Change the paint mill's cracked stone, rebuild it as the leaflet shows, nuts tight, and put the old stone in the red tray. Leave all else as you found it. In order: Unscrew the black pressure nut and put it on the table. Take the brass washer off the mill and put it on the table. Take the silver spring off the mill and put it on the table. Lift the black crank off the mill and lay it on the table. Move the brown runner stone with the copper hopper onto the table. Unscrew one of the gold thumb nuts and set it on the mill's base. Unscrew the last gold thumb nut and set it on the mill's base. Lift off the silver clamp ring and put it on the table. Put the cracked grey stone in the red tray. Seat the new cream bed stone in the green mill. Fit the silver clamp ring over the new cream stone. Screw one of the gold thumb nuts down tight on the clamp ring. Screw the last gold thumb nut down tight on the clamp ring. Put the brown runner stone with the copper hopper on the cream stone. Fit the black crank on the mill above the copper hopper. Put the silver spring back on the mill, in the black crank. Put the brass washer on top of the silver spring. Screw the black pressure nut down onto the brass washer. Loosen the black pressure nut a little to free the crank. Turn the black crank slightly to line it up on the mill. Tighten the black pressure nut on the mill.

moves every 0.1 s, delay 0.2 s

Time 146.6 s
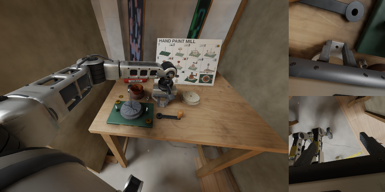C542 R610569243500600500591500458110e599488177 L525605344500600500401500511028e454543331 E525542

L499501500
hold
L499498500
L499492500
L500481500
L500470499
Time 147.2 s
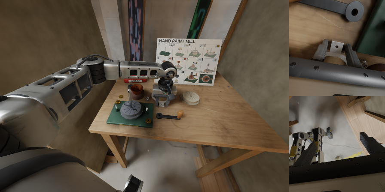C542 R610569243500600500591500458110e599488177 L524605344500600500401500511044e454542331 E525542

L496459498498498500500
L492449498497497500500
L487445495495495500540
L482445493492492501540e487474499
L475447490488489501540
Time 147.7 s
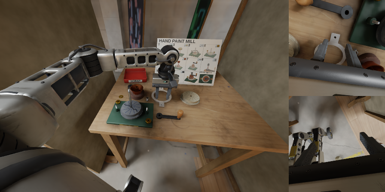C542 R610569243500600500591500458110e599488177 L522583344501600497400501508045e450532331 E525542

L468451488486486500526e473479496
L461460485483483498500e461482493
L456470483480480497500
L455486483480479496500
L458505484481480495500
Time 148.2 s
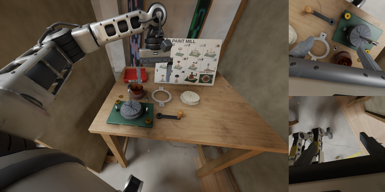C542 R610569243500600500591500458110e599488177 L505558337506596473402501482110e433523329 E525542

L465525487484483494500
L474542490488487495500
L482547493492492497500
L490544496496496498500
L496534498498498499500
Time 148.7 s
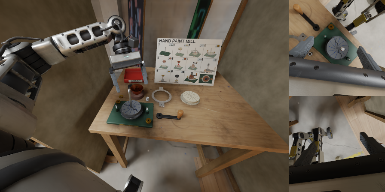C542 R610569243500600500591500458110e599488177 L487568330527584452412501452110e410534319 E525542

L499522500
L499512501
L500505500
hold
hold
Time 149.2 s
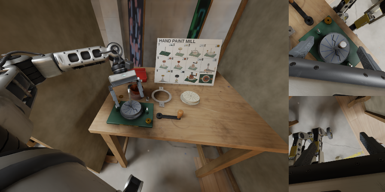C542 R610569243500600500591500458110e599488177 L485581329529582450413500450110e408538318 E525542

L500505500
L500512500500500501500
L500520500
L500524501
L500521500
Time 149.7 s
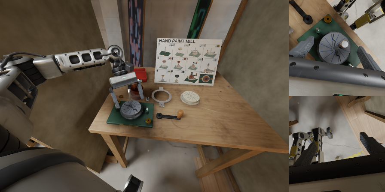C542 R610569243500600500591500458110e599488177 L485585329528582450413500450110e408539318 E525542

L500515500
L500509500
L500505500
hold
hold
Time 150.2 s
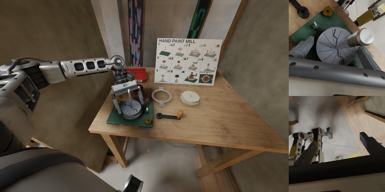C542 R610569243500600500591500458110e599488177 L485594329528582450413500450110e408542318 E525542

L500500500500500500473
hold
hold
hold
hold
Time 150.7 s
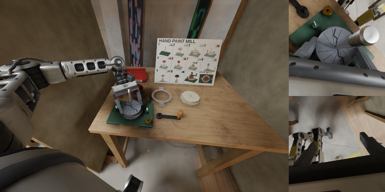C542 R610569243500600500591500458110e599488177 L485594329528582450413500450095e409542318 E525542

hold
L500494500
L500487500
L500474500
L500462500
L501456501
L500456500
